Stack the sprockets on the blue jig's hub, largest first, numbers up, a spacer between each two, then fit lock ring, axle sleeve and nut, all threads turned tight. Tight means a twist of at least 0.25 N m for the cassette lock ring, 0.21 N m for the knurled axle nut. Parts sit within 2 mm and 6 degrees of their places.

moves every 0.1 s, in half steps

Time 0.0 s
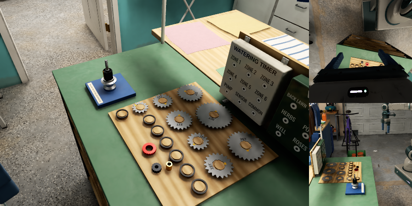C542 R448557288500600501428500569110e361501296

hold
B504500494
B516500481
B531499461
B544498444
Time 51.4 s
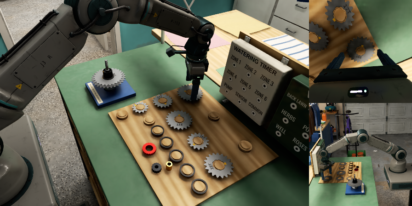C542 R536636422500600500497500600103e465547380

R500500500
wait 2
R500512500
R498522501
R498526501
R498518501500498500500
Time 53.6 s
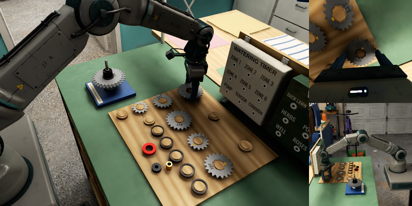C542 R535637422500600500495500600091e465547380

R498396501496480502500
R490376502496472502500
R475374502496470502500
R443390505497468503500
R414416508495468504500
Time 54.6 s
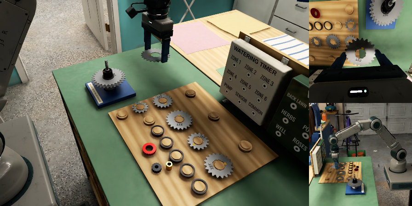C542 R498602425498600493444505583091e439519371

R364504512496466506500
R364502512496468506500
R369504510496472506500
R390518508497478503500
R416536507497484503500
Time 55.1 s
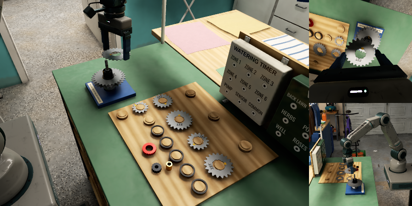C542 R468603428497599489425505566091e425511367

R450556504
R475564502e498512525
R491558499
R498540501
R500520500
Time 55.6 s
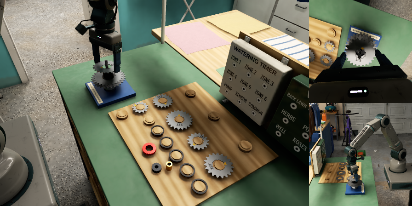C542 R459618429496599488422504563091e425513371

hold
R500500500
hold
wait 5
R500502500
R502506499
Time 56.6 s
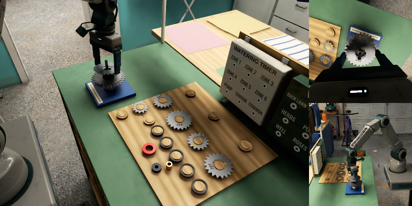C542 R459619429496599488422504563091e425514372

R502508499
R499508498
R499506498
hold
R499500498
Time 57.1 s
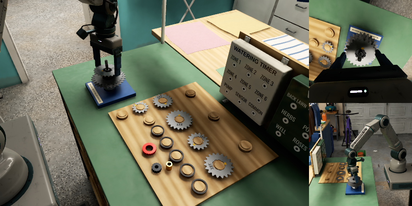C542 R459621429496599488422504563091e425514373

R498500496
R498500496502500499500
R499502498506500499500
R499504498508500499500
R500508500507500497500
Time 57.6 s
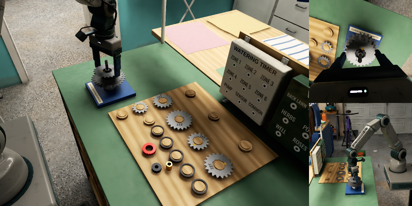C542 R459621429497600493422502563091e425513371

R500510500507500497500
R500510500507500497500
R502510499507500497500
R500510500507500497500
R500510500506500498500
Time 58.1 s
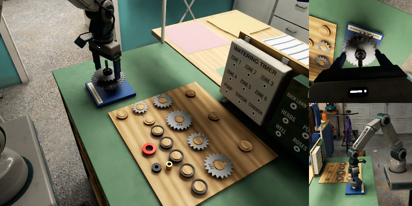C542 R459624429500600499422501563091e425512370

R500510500
R500510500
R500510500
R500508500
hold
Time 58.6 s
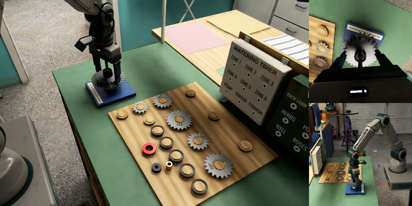C542 R459627429500600500422501563091e425513370

hold
hold
R499500498500500500510
hold
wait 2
R502496499
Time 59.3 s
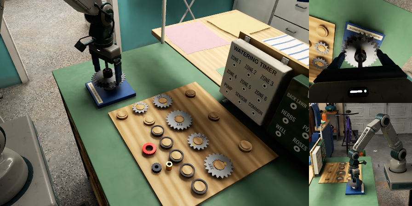C542 R459627429500600499422501563101e425513370

R502480499
R502458499
R502426499
R505408496500500500460
R517414480500498500460
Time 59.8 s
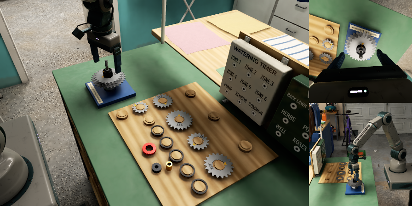C542 R459614428500600500422501563086e422509364

R533440460500494500466
R555476435500488500500
R571504416500484500500
R582522402500480500500
R585526399500476500500
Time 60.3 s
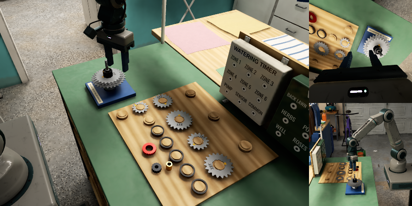C542 R473608411501600500416500554052e424506354

R584526397500474500500
R584526397500474500500
R584528397500476500500
R583532399500478500500
R573546412500482500500
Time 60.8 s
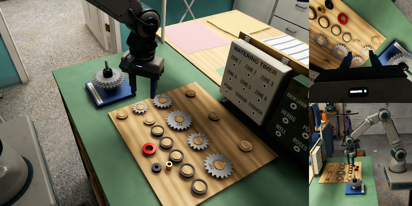C542 R494615385500600500406500535052e433507348

R559562429499486498500
R538578456499492498500
R520582476
R508568492e536524524
R502544499
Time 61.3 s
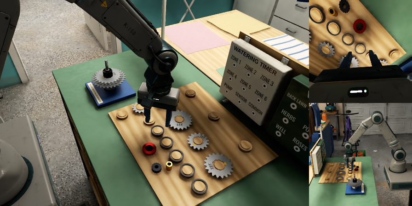C542 R503632375500600500404500528052e446513351

R498520501
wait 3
R500500500
hold
hold
R500512500
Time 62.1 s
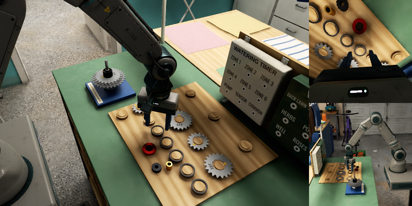C542 R503636375501600500404501529052e447514352

R500524500
R502528499
R502520499
hold
R499502498
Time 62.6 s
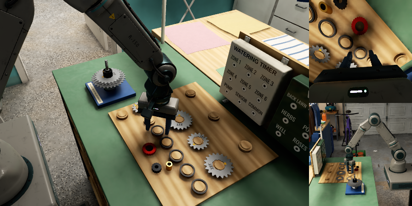C542 R504641374501600500404501528052e450516353

hold
R500500500500500500482
hold
hold
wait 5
R500482500
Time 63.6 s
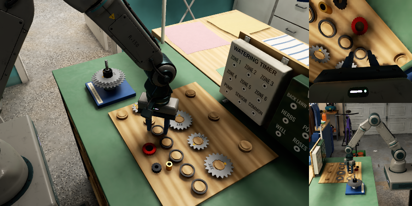C542 R503641374501600500404501528043e450516353

R500460500
R502426499
R500402500
R496382506
R487378516
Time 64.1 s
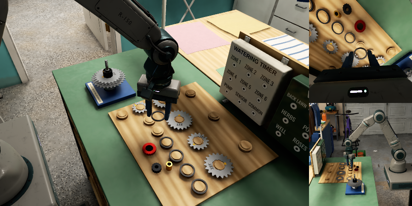C542 R503621375501600500404501529043e439509348

R472390536
R454412556
R435444578
R424470591
R416490599
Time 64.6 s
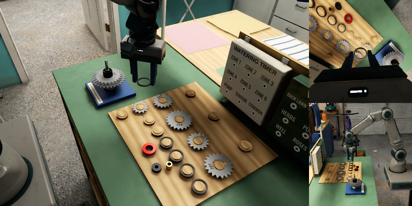C542 R491602390501600500404501529043e426504345

R414500600
R414504600
R416506599
R418506598
R421510595
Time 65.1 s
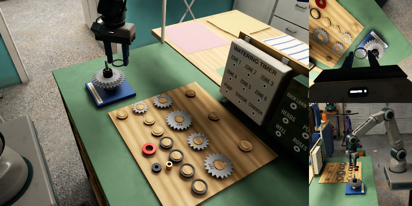C542 R470602415501600500404501529043e423505353

R433522578
R451540558
R473556533
R487564516
R495556504
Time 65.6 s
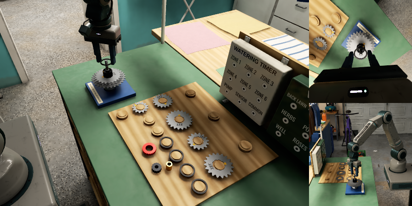C542 R459613429501600500404501529043e424509362

R500538500
R501518497
hold
hold
R500500500
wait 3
R500502500
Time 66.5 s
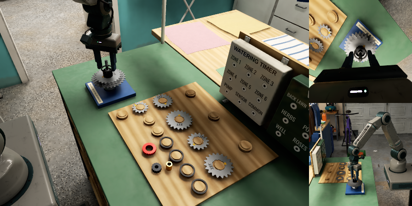C542 R459618429501600500404501529043e425510365

R500506500
R500510500
R500510500
R500510500
R500510500
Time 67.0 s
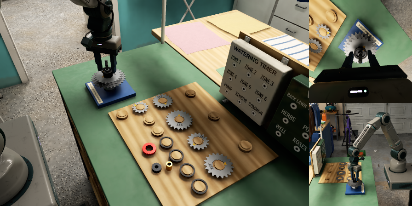C542 R459621429501600500404501529043e426511366

R500510500
R500510500
R500510500
R500510500
R500510500
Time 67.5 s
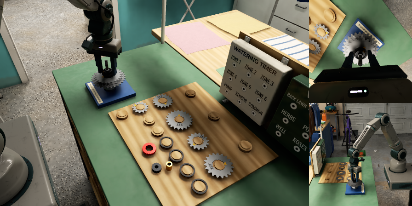C542 R459623429501600500404501529043e427511367

R500510500
R500512500
R500512500
R500508500
hold
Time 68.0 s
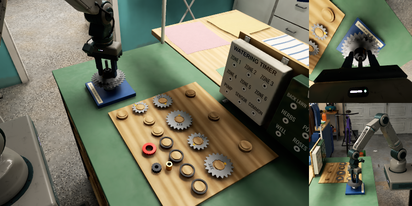C542 R459626429501600500404501529043e427512368

hold
R500500500500500500510
R500500500500500500509
hold
hold
R500490500
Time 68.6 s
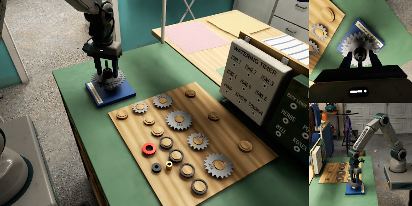C542 R459626429501600500404501529052e427512368

R500470500
R502440499
R505414496
R514412492502502499540
R523434484500506500540
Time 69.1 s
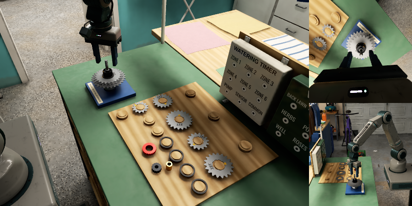C542 R460610428501600501404501529057e424508361

R543466473500520500538
R563492460498542501500
R581508446501562502500
R592516439501574502500
R595522438500582500500
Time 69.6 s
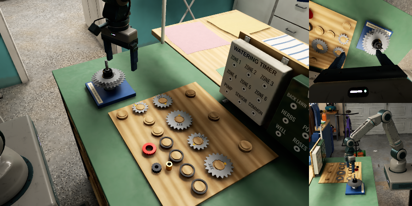C542 R476608417500600501423499564095e427507357

R592522439499584498500
R589522443500584500500e525514513
R588520441500584500500
R590522440500584500500
R592522439500584500500
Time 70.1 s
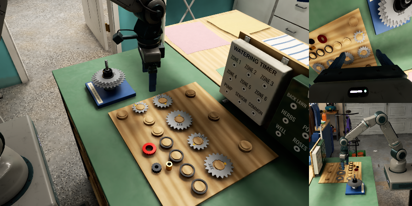C542 R499613402501600501487499599095e435511360

R592524439500580500500
R588530441500574500500
R575536451499558498500
R554540464499538498500
R536552476500520500500
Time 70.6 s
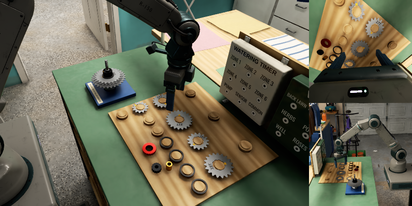C542 R518621389501600500542499591095e446519364

R523570484500508500500
R515572489
R507558495
R502534499
hold
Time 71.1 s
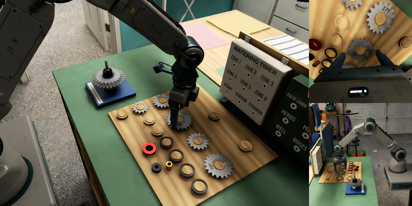C542 R522636386501600500545500589095e454525367

hold
hold
hold
hold
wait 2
R500512500
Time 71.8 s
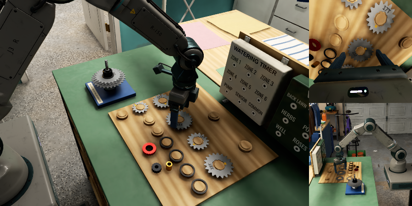C542 R522636386501600500545499589095e454525367

R500524500
R500526500
R500518500
R500508500
hold
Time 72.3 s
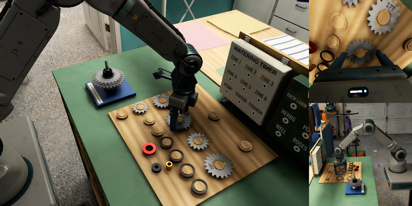C542 R522641386501600500545499589095e456528368

hold
R497500499500500500480
hold
R500500500
hold
hold
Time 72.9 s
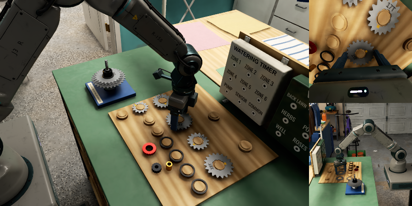C542 R522641386501600500545499589083e456527368

hold
R500500500500500500490
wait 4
R500486500500498500500
R500470500500492500500
R500442500500478500500
R500418500497464499500
R496390502496446500500
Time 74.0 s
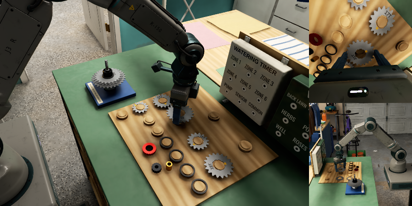C542 R522630386501600500532500595083e452523365

R490376507496432500500
R471380519496422502500
R450398535494420502500
R424430552494420502500
R408458561494420502500
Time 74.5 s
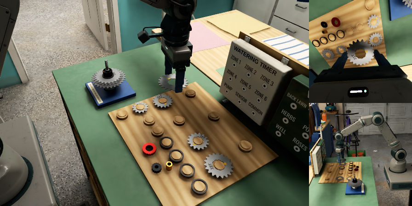C542 R512604393502600496468504595083e440512357

R401484564493418503500
R400496566493418505500
R399504569493418505500
R397504570494420507500
R391504570494420507500
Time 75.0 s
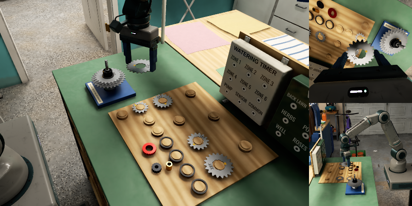C542 R487602410503600492413507549083e430509357

R390504573494422507500
R395504569494430507500
R407508562496442506500
R429518548497458503500
R449532533499474503500
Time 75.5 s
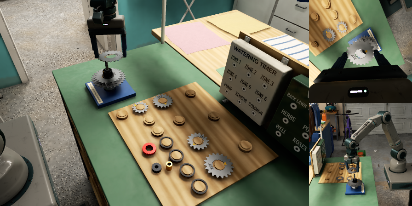C542 R463605426504599489400503495083e425509362

R471552519499488503500
R485566511
R495560504
R498542501
R499520498
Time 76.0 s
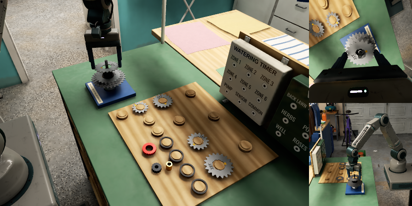C542 R459618429503599489401502490083e428513368

hold
hold
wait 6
R502502499
R502506499
R502508499
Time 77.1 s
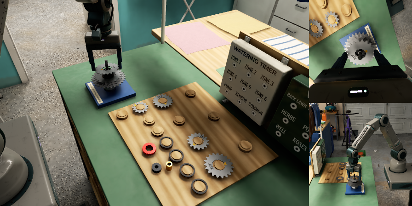C542 R459619429503599489401502490083e428513369

R500508500
R499506498
hold
R501500497
R503500497
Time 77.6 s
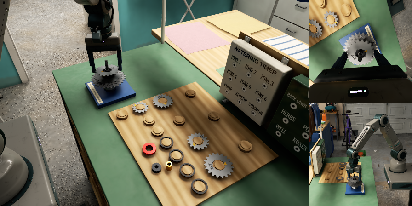C542 R459621429503599489401502490083e428513369

R501502497502500499500
R501502497505500502500
R499504498508500503500
R500506500508500503500
R500510500507500501500
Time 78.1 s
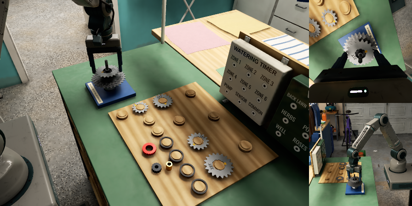C542 R459622429502600494401501490083e429513367

R500510500507500501500
R500510500508500503500
R500508500508500503500
R500510500506500504500
R500510500
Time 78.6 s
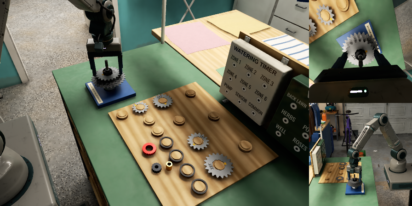C542 R459624429500600500401500490083e430512366

R500508500
R500504500
hold
hold
R500500500500500500510
